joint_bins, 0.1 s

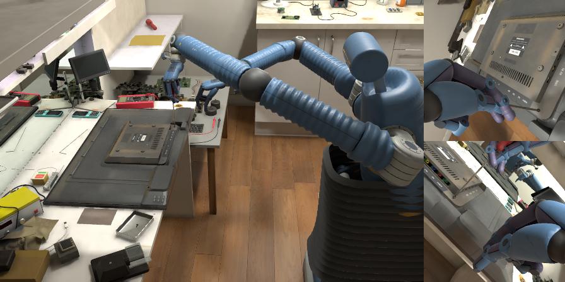R joints 119 64 -93 123 49 -61 64, 772 -269 87, 34 5 -94, 93 13 35, 1, tips 16 30 144, 15 57 142, 6 35 82, -9 31 70. L joints 132 -14 -110 42 95 -115 111, 877 -178 172, -16 5 -99, -36 -93 1, 0, tips 17 -54 142, 24 -36 140, 5 -46 143, -9 -36 58. Torso joints 118. Camera 532 1428 952, 10 -85 -52, -99 -10 -3

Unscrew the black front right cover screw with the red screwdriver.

128 128 128 128 128 128 128 3 128 128 128 128 128 128 128 128 128 128 128 128 128 128 129 128 128 128 128 0 128 128 128 128 128 128 128 128 128 128 128 128 128
